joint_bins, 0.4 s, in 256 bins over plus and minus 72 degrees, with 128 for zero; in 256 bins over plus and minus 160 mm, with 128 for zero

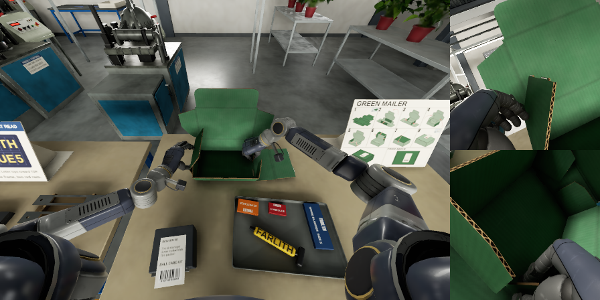R joints 39 67 -86 74 86 -63 -64, 545 -125 798, 21 -14 -97, 0 99 -15, 0, tips 15 36 125, 20 48 125, 4 48 123, -12 50 120, -27 48 108. L joints 76 65 -124 116 144 34 -67, 495 148 870, 55 -36 -76, -80 4 -60, 61, tips 13 -8 124, 21 -85 125, 4 -84 125, -12 -85 121, -27 -87 109. Torso joints 520. Base. Head 0 50. Camera 106 2 1377, 64 0 -77, 0 -100 0

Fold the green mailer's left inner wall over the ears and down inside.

128 128 128 128 128 128 128 1 128 128 128 128 128 128 128 128 128 128 128 128 128 128 128 127 128 128 129 131 131 127 190 128 129 128 128 129 128 128 128 128 128 128 128 128 128 128 128 128 128 128 128 128
